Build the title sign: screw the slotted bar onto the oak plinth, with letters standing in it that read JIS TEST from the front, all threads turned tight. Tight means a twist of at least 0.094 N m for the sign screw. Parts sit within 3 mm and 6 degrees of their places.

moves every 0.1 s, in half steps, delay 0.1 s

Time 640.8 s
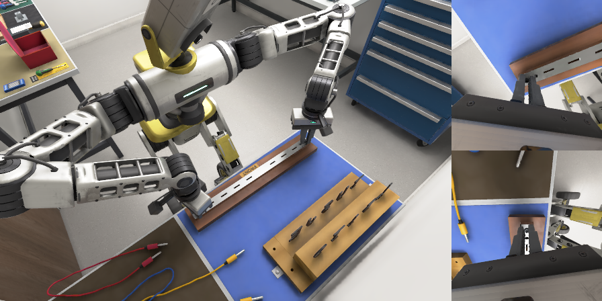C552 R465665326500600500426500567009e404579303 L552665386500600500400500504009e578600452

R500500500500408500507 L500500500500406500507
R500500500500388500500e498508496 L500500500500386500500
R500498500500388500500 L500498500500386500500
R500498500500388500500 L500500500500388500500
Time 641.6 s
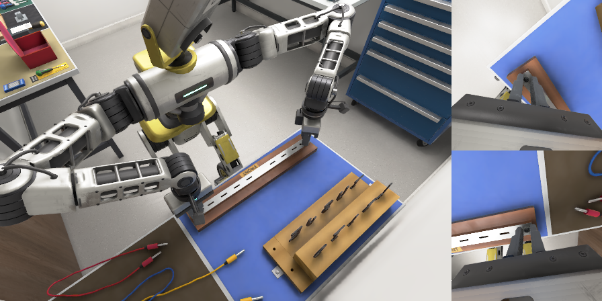C552 R465665326500600500434500425016e403583301 L551665386500600500498500400016e578601453

R500500500500388500500 L500498500500386500500
R500500500500388500500e496508497 L500500500500388500500e500496500
R500500500500388500500 L500502500500388500500
R500500500500388500500e497502499 L500500500500388500500
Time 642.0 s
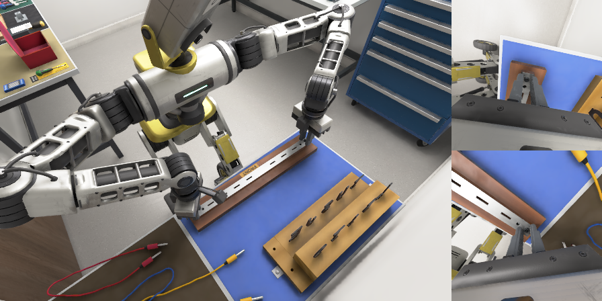C552 R465664326500600500512500401016e402585301 L551665386500600500573500432016e578600452

R500502500500386500500 L500500500500386500500
R500500500500386500500 L500500500500386500500
R500500500501388502500 L500500500500388500500e499496498
R500500500500388500500 L500500500500388500500
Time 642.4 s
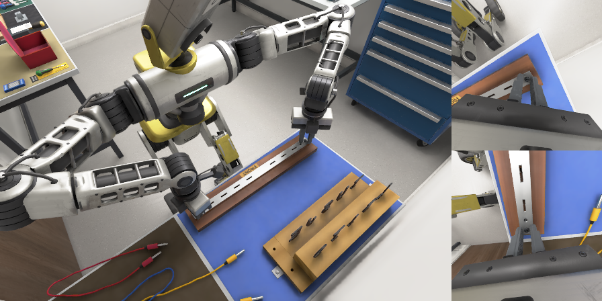C552 R465664326500600500582500442016e402587300 L551665386500600500600500509016e578600452

R500500500500388500500e497502499 L500500500500388500500
R500500500500388500500 L500500500501388502500
R502500499500386500500 L500500500500386500500
R499500498500386500500e497504499 L500500500500386500500e497496499
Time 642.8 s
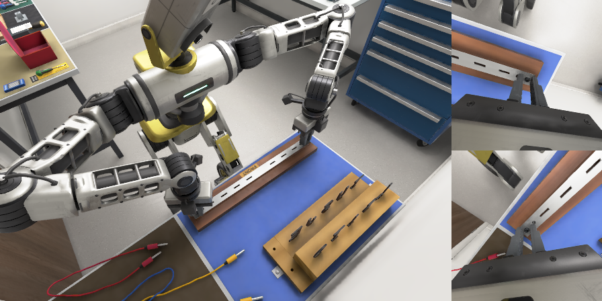C552 R465664326500600500597500522016e401588300 L552664386500600500560500580016e578601452

R500500500500388500500 L500500500500388500500
R501502502500388500500 L500502500500388500500
R500504500501388502500e501506497 L500504500500388500500
R500502500501388502500 L500502500500388500500
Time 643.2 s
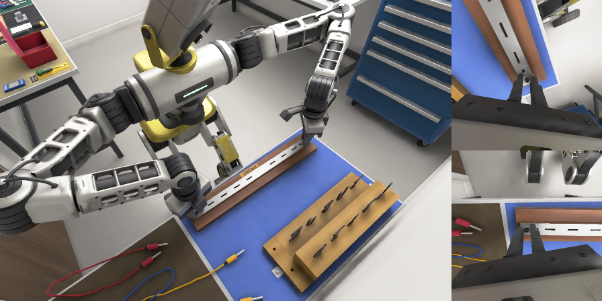C552 R465665326500600500558500582016e401589300 L551665386500600500491500600016e578600452

R500502500500402500484 L501502502500402500484
R500502500500480500500 L500502500500480500500e500496500
R500502500500564500500e503496501 L500502500500564500500
R500502500500604500500 L500502500500604500500
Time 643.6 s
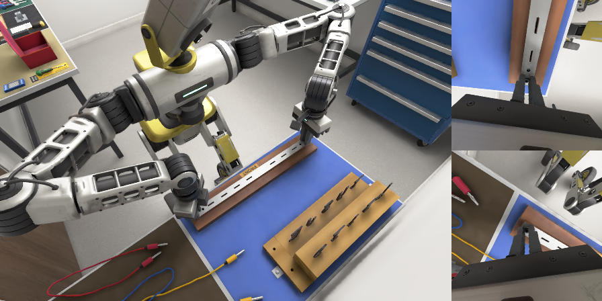C552 R465665326500600500533500594009e401590300 L551665386500600500464500593009e578600452

R500502500500614500500e504492503 L500502500500614500500
R500502500500614500500 L500502500500616500500
R500502500500614500500 L500502500500616500500
R500502500500614500500e503494501 L500502500500614500500e499496498
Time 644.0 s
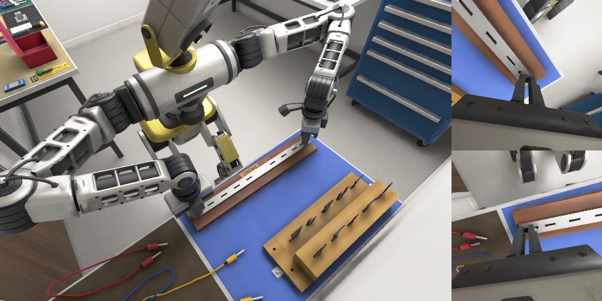C552 R465665326500600500587500549009e401589300 L551665386500600500535500593009e578601452

R500502500500614500500 L499502498500614500500
R500502500500614500500 L499502498500614500500
R500502500500614500500e504492503 L499502498500614500500
R500502500500612500500 L499502498500614500500
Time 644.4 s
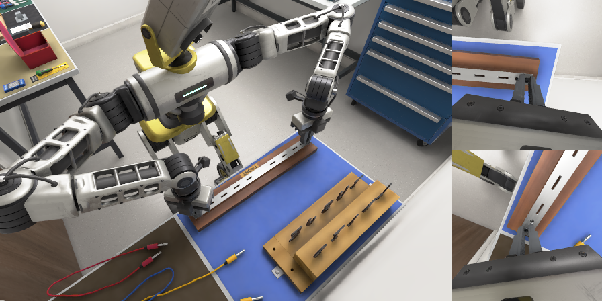C552 R465665326500600500590500457009e401587300 L552665386500600500596500526009e578601453

R500502500500612500500 L499502498500614500500e500498496
R502502499500614500500 L499502498500614500500
R502502499500614500500e505492502 L497502499501614502500
R502502499500614500500 L497502499500614500500
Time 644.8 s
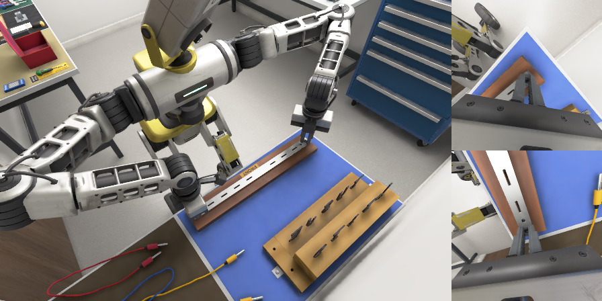C552 R465665326500600500529500404009e402586301 L552665386500600500584500446009e578601453

R502502499500614500500 L497502499500614500500e499496494
R502502499500614500500 L497502499501612502500
R502502499500612500500e506488504 L497502499501614502500
R502502499500612500500 L497502499500614500500
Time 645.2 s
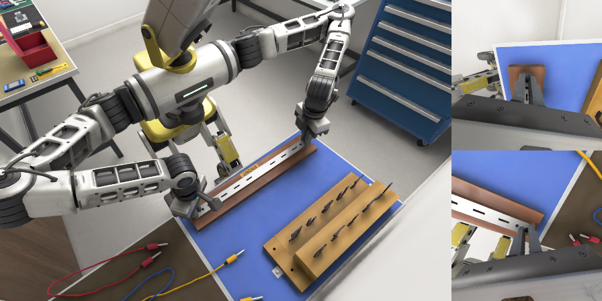C552 R465665326500600500448500414009e402584301 L552665386500600500516500401009e578601453

R502502499500614500500 L496502500500614500500e500498496
R502502499500614500500 L496502502500614500500
R502502499500612500500 L498502501500614500500
R500502500500614500500e504488505 L498502501500614500500
